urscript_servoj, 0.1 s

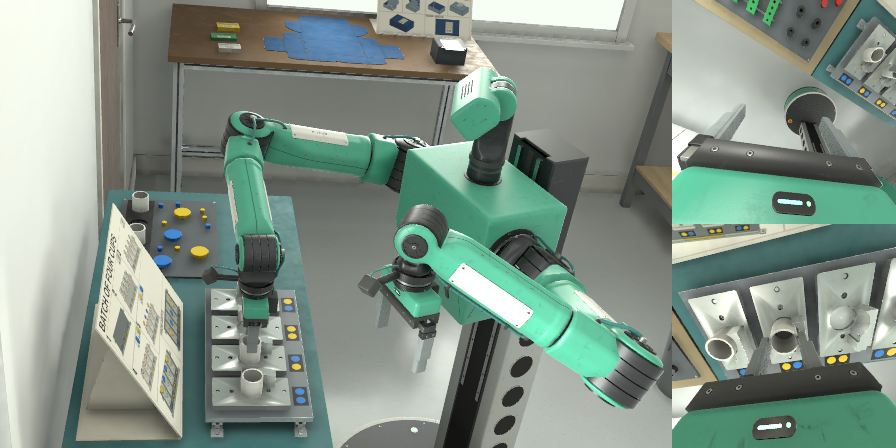R joints 102 15 -103 92 -79 80 -85, 569 18 89, 0 0 -100, -33 -94 0, 40. L joints 128 65 -95 106 -66 113 -135, 474 381 336, 0 0 -100, 0 -100 0, 110. Torso joints 589. Camera 1174 1302 1228, -44 -74 -51, -89 45 12
servoj([1.7784, 0.2550, -1.7937, 1.6114, -1.3728, 1.3959, -1.4856]) # right
rq_move(161) # right
servoj([2.2278, 1.1390, -1.6624, 1.8520, -1.1497, 1.9709, -2.3545]) # left
rq_move(0) # left
set_torso([0.589])

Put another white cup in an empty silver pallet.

servoj([1.7732, 0.2558, -1.7969, 1.6137, -1.3789, 1.3907, -1.4836]) # right
rq_move(184) # right
